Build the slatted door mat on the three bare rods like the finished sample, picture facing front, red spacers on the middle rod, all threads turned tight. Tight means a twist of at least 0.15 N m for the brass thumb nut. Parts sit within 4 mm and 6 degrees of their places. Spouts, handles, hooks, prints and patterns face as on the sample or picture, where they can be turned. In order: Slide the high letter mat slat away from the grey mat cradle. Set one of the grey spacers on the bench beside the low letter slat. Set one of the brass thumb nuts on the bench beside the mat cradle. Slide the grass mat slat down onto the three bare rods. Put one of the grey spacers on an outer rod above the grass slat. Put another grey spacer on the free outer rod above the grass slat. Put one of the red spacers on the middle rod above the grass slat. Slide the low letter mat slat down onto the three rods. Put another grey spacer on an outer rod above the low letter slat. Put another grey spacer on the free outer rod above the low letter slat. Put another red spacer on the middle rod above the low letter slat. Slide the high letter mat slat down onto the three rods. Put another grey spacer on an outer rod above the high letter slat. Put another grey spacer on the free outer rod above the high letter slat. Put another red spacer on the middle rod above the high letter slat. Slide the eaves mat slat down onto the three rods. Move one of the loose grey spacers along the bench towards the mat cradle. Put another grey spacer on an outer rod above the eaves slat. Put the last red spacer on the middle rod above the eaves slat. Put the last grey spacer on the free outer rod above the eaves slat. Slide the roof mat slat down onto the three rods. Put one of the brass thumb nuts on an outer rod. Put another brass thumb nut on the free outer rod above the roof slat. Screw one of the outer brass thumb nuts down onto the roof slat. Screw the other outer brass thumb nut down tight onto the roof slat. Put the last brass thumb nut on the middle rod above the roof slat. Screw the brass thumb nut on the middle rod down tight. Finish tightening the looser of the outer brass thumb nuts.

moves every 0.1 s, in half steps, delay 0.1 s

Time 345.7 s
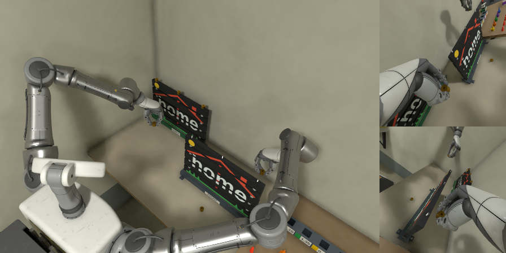C543 R587729432500600500426499567012t516537634i527565636m506564635r489546560e561682344 L470728502499600499406499467013t516465634i526435635m506437635r489453560e368639471

Rt500517495m500494498 L569502480502452500500t500485495e596472472
Rt500517495 L570502482502450500500t500485495e581500494
Rt500518494 L570502484502450498500t500485495m500506497e573520512
Rt500518494i497488495 L570502484502450498500t500485495e573528516
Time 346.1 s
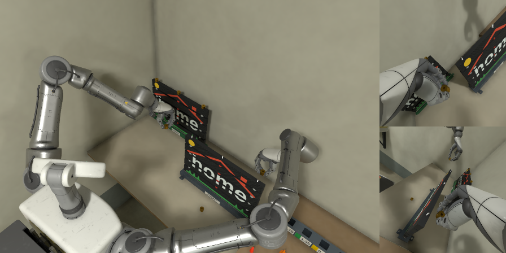C543 R587729431500600501426499568012t516537635i527565636m507564635r489546560e561682344 L483728499499600500420499440013t516465634i526435635m507437635r489453560e384637468

Rt500518494 L570500484502450498500t500485495e581526506
Rt500518494 L569500480500452498500t500485495
Rt500518494i497488496 L565498481500454500500t499485495
Rt500518494 L560498482502458500500t499485495
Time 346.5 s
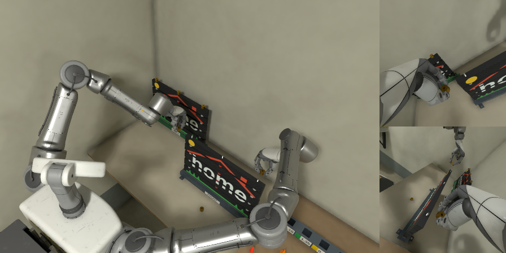C543 R587729432500600500426500567012t516536635i526565635m507564635r489546560e561682344 L498729496500600499446499416013t516465634i526435635m507437635r489453560e402640465

Rt500518494 L544498488502468500500t499485495
Rt500518494 L527500492500478500500t499485495
Rt500518494 Lt499485495
Rt500517494 L500498498t499485495
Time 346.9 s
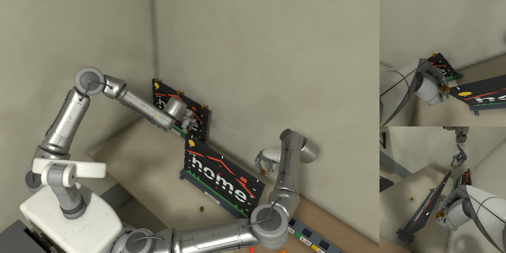C543 R587729432500600500426499568012t516537635i526565636m507564635r489546560e561681344 L506729494499600499461499408013t516465634i526435635m507437635r489453560e413641461

Rt500517494 L496496499502500498500t499485495
Rt500517494 Lt499485495
Rt500517494 Lt499485495
Rt500517494 Lt499485495
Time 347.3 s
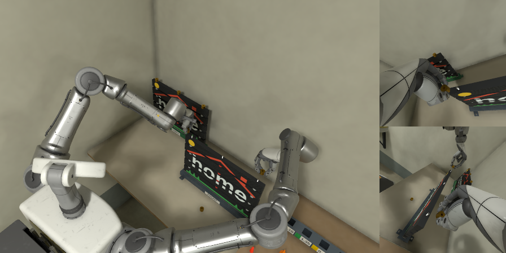C543 R587729432500600501426499567012t516536634i526565636m507564635r489546560e561682344 L506729494500600500461500408013t516465634i526435635m507437635r489453560e413641461

Rt500517494 Lt499485495
Rt500517494 Lt499485495
Rt499517494 Lt499485495
Rt499517494 Lt499485495
R496496499t499517495 L496498499t499485495
Rt499517495 L494498499t499485495
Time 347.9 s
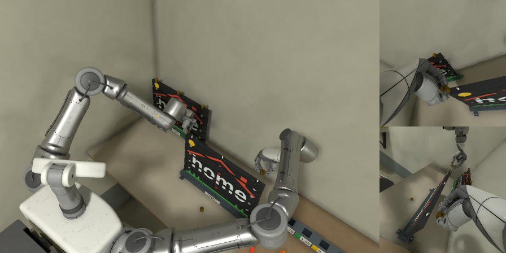C543 R587729432500600500426499567012t516536634i526565636m507564635r489546560e561682344 L506729494500600500461500408013t516465634i526435635m507437635r489453560e412641461

R494496499t499517495 Lt499485495
Rt499518494 Lt499485495
Rt499518494 Lt499485495
Rt499518494 Lt499485495
Rt499518494 L500498498t499485495m500506498
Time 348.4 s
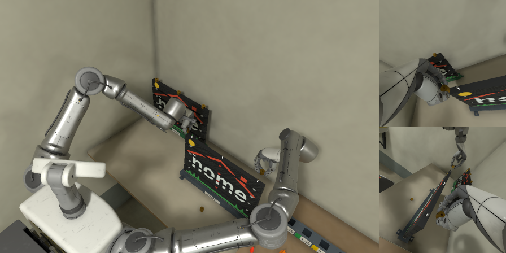C543 R586729432500600501426499568012t516536635i526565636m507564635r489546560e561681344 L505729494500600500461500408013t516465634i526435635m507437635r489453560e412641461

Rt499518494 L503500495t499485495
Rt499518494 L510500491t499485495
Rt499518494 L516502488t499485495m499506497e527508492
Rt499517494 L518502488t499485495
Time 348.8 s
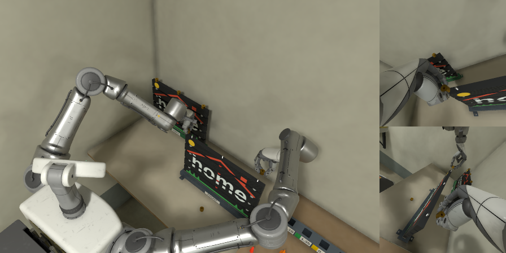C543 R586729432500600500426499568012t516536635i526565636m507564635r489546560e561681344 L508729492500600500461500408013t516465634i526435635m507437635r489453560e415641460

Rt499517494 L518504488t499485495
Rt499517494 L512504491500500500500t499485495
Rt499517495 L505506495t499485495
Rt499517495 L500506498t499485495
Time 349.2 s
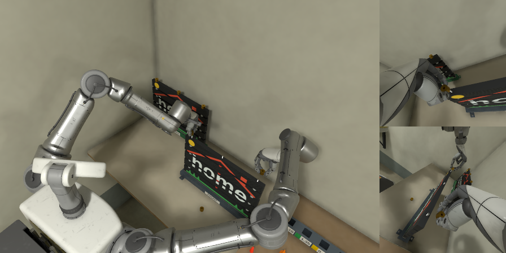C543 R587729432500600501426499568012t516536634i526565636m507564635r489546560e561681344 L511730491500600500461500408013t516465634i526435635m506437635r489453560e418642459

Rt499517495 L498506498t498485495
Rt499518495m500495498 L496506499t498485495
Rt499518495 L496506499t498485495
Rt499517494 L496506499t498485495
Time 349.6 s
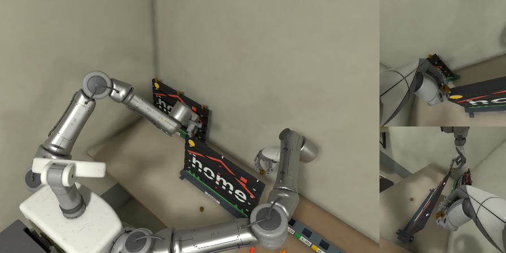C543 R586729432500600501426499567012t516536635i526565636m507564635r489546560e561681344 L511732490500600500461500408013t516465634i526435635m506437635r489453560e419643459

Rt499517494 Lt498485495
Rt498517494 Lt498485495
Rt498517494 L498498498t498485495
Rt498517494 Lt498485495
